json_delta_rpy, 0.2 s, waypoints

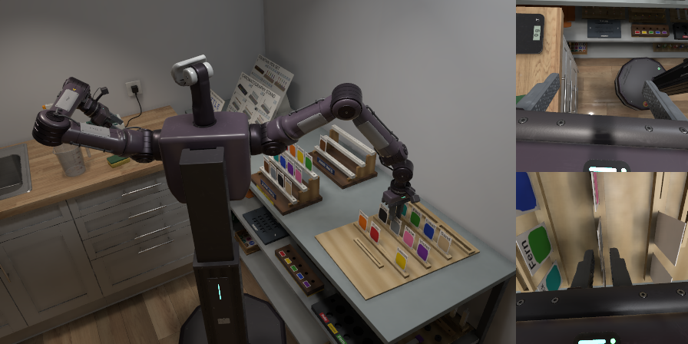R -10 -675 98, 0 0 -100, -37 93 0, 20. L 332 379 360, 22 -60 -77, -94 -35 0, 110. Base. Camera -1214 -172 1162, 82 0 -57, -3 -100 -5

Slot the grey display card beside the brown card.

{"right": {"position": {"x": 0.1, "y": 0.1, "z": -9.8}}, "left": {"position": {"x": 0.0, "y": -0.7, "z": 0.1}, "rotation": {"roll": 0.1, "pitch": 0.0, "yaw": 0.0}}, "base": {"forward": 0.1, "left": 0.0, "turn_left": 0.0}}
